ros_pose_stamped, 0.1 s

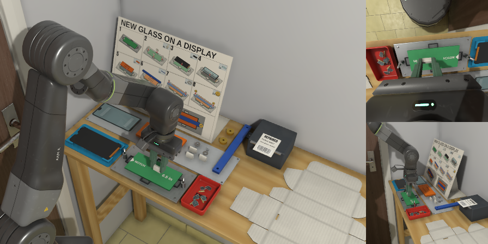R 350 -305 59, -6 10 -99, 54 84 6, 23. Camera -493 -339 1051, 72 -3 -69, -2 -100 2
pose: {position: {x: 0.3501, y: -0.3053, z: 0.0592}, orientation: {x: -0.280, y: -0.958, z: -0.042, w: 0.041}}
gripper: {position: 0.0229}

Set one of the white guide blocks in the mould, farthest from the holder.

pose: {position: {x: 0.3390, y: -0.2740, z: 0.0480}, orientation: {x: -0.280, y: -0.957, z: -0.051, w: 0.055}}
gripper: {position: 0.0000}
